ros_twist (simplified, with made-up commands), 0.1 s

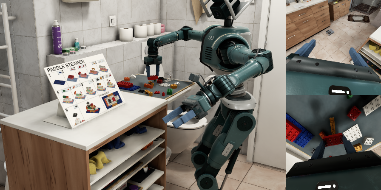R 427 -310 965, 0 -1 -100, -87 -49 1, 57. L 356 837 1098, 82 33 -47, 23 -94 -25, 110. Base. Camera 407 1852 1506, 4 -95 -30, -100 -4 0

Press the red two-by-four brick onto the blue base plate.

right_twist: {linear: {x: 0.241, y: 0.126, z: -0.013}, angular: {x: -0.01, y: 0.00, z: 1.06}}
right_gripper: {position: 0.047}
left_twist: {linear: {x: 0.000, y: 0.000, z: 0.000}, angular: {x: 0.00, y: 0.00, z: 0.00}}
left_gripper: {position: 0.110}
cmd_vel: {linear: {x: 0.000, y: 0.000}, angular: {z: 0.00}}
